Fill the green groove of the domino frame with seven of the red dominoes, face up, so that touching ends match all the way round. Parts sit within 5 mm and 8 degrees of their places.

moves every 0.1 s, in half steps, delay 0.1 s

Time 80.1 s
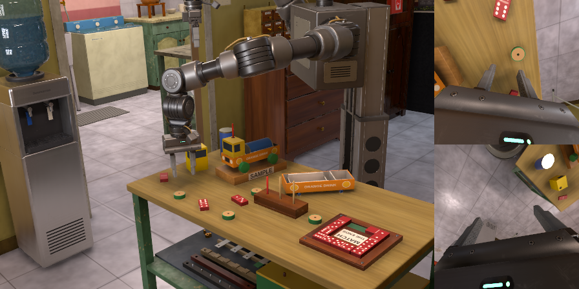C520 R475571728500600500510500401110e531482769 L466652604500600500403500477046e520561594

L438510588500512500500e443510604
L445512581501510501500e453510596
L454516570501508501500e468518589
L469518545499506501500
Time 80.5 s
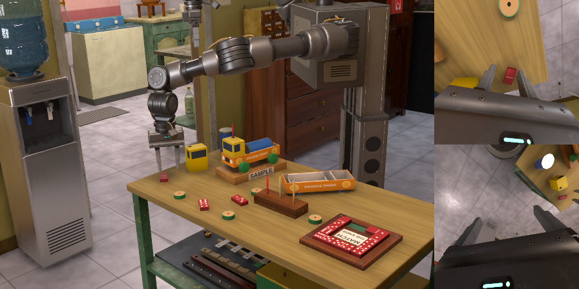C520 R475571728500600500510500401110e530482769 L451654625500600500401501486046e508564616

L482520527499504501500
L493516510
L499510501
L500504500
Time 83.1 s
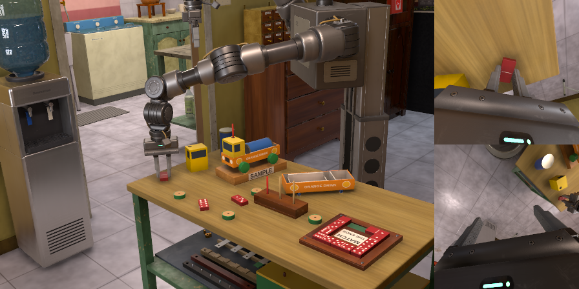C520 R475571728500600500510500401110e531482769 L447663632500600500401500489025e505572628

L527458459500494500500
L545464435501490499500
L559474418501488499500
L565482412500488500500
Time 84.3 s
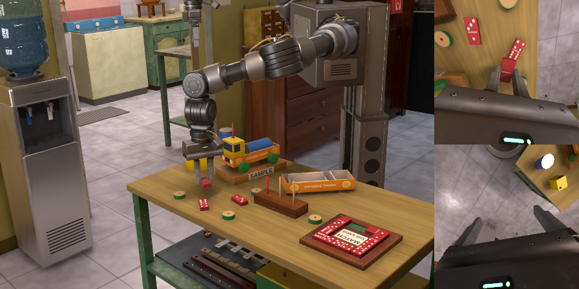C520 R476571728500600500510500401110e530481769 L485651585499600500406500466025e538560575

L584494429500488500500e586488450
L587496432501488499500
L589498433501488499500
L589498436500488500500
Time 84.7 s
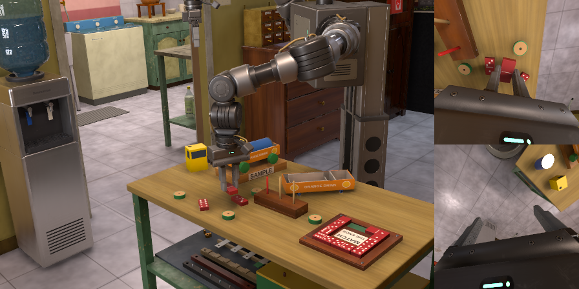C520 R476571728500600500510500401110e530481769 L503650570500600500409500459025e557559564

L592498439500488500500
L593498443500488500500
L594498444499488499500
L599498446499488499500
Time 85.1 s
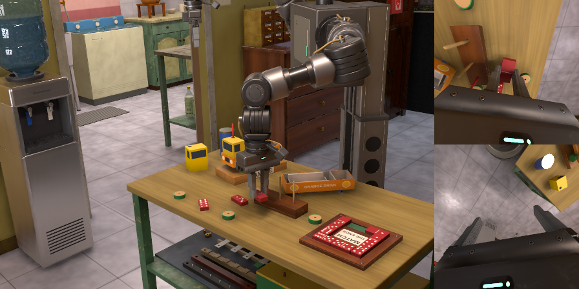C520 R476571728500600500510500401110e530481769 L523650557500600500413500450025e577560558

L599498448500488500500
L602500451500488500500
L600500456500488500500e592514504
L603502458500488500500e593518508
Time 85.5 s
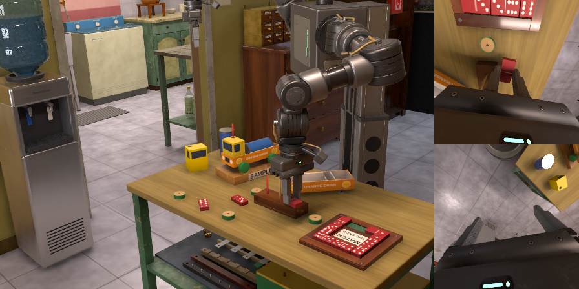C520 R476571728500600500510500401110e530481769 L544650546500600500418500443025e598561556

L603504461500488500500e591508511
L604506463499488499500e581492512
L603510467499488499500e575478518
L593514471500490500500e561472518
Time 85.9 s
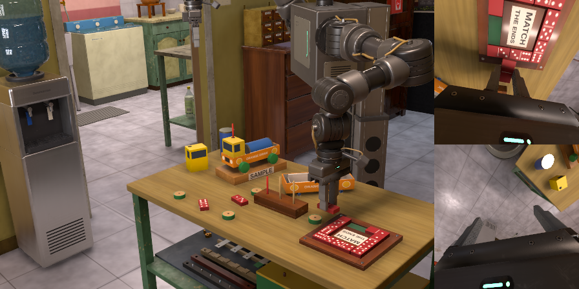C520 R476570728500600500510500401110e531482769 L566651538500600500423500436025e617563558

L579516477500492500500e548476514
L552522484500494500500
L528526491500494500500
L511520497
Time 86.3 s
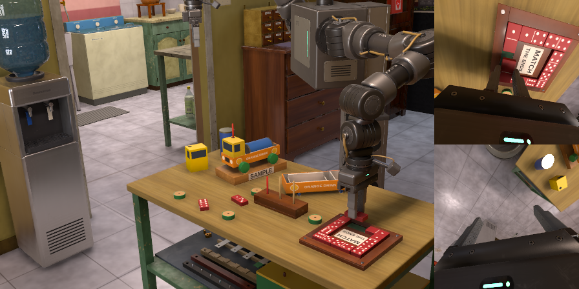C520 R476570728500600500510500401110e531481769 L581655533500600500427500431025e627558561

L503510500
hold
hold
L500500500
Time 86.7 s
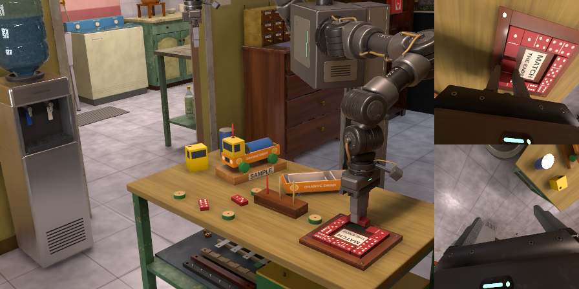C520 R476571728500600500510500401110e531481769 L582657533500600500428500431025e627559561

hold
hold
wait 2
L500506503
L501514501
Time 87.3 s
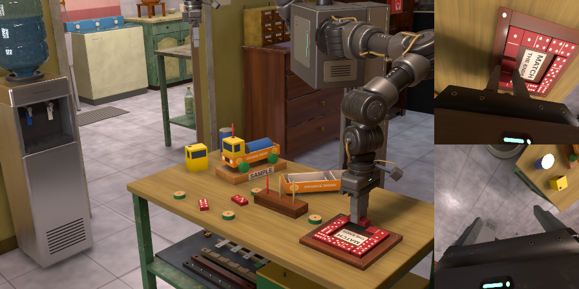C520 R476571728500600500510500401110e531481769 L582657533500600500428500431025e627559561

L500518500
L500516500
L500512500
L501510501
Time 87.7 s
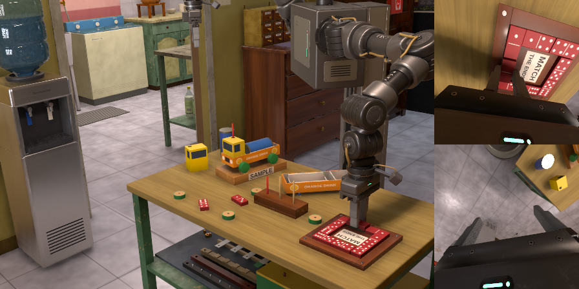C520 R476571728500600500510500401110e531481769 L582661533500600500428500431025e626559561

hold
hold
L500500500
hold
L500500500500500500521
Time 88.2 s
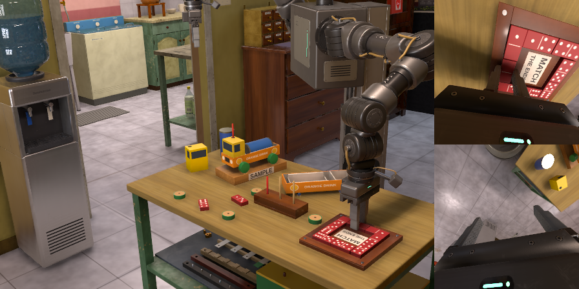C520 R476571728500600500510500401110e531481769 L582662533500600500428500431025e625559560

hold
hold
hold
L500498500
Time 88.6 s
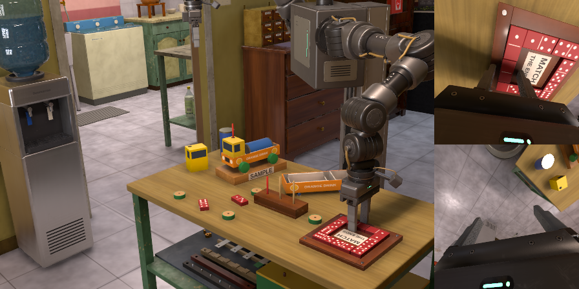C520 R476571728500600500510500401110e531481769 L582662533500600500428500431046e625559560

L500488500
L501476501
L500460500
L501446501
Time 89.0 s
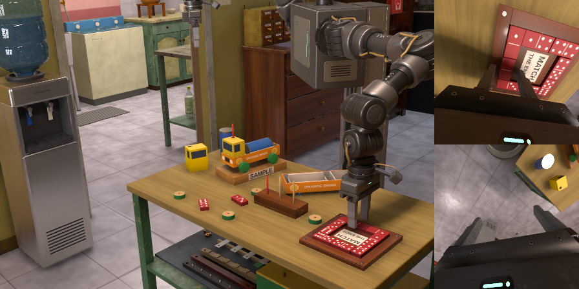C520 R476571728500600500510500401110e531481769 L582659533500600500428500431046e626559561

L501432501
L500424500e513466507
L500428500e506454506
L499438501e503452506
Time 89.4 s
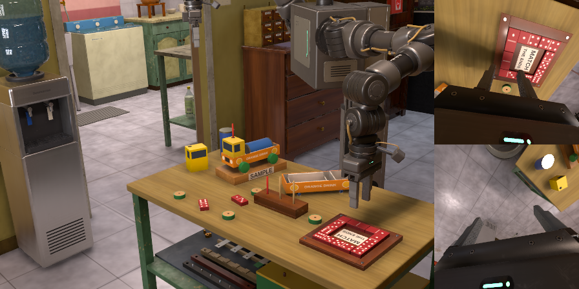C520 R476571728500600500510500401110e531482769 L582644533500600500428500431046e630554562

L499454501e501468504
L499470501e500480503
L500484500e500482503
L501494499e496484501
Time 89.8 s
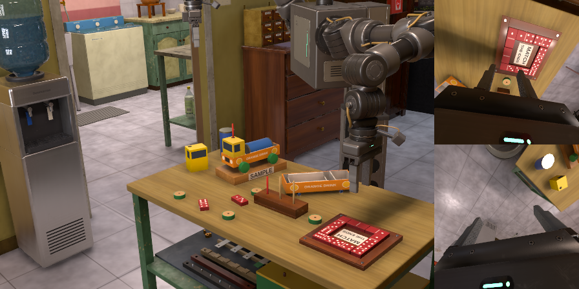C520 R476571728500600500510500401110e531481769 L582635533500600500428500431046e631547563

L500498500
L499498501
hold
hold
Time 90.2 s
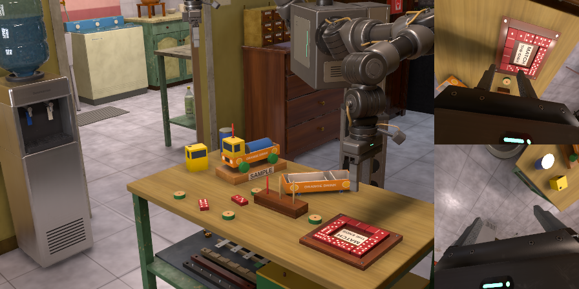C520 R476571728500600500510500401110e531482769 L582635533500600500428500431046e630545563

hold
hold
hold
hold
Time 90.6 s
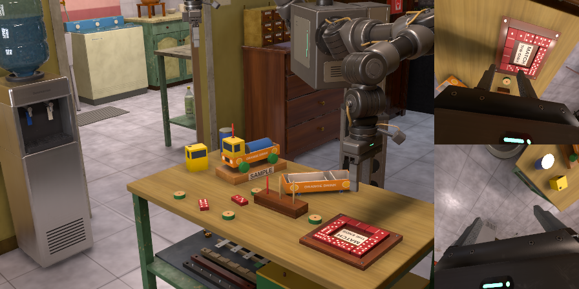C520 R476571728500600500510500401110e531482769 L582635533500600500428500431046e630545563

hold
hold
hold
hold
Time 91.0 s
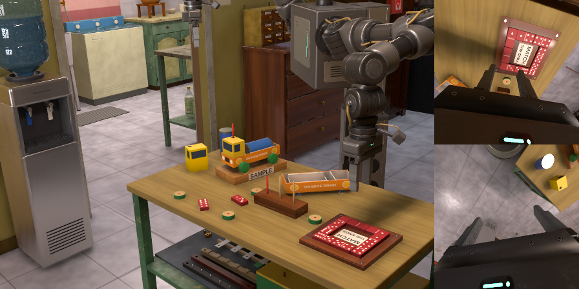C520 R476571728500600500510500401110e531482769 L582635533500600500428500431046e630545563

done
